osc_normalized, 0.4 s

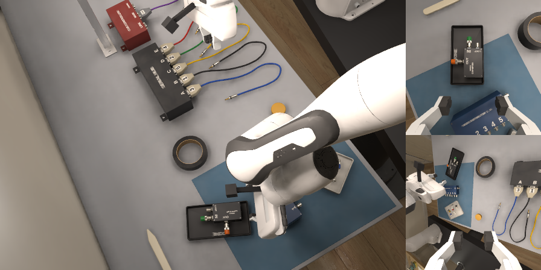R 557 -138 322, 13 46 -88, 19 -88 -43, 30. L 597 197 106, 49 -14 -86, -28 -96 0, 64. Camera 689 446 1096, -4 -43 -90, -93 34 -12

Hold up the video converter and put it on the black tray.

[0.000, 0.001, 0.000, 0.000, 0.000, 0.000, 0.24, -0.042, 0.010, 0.044, 0.000, 0.000, 0.000, -0.59]
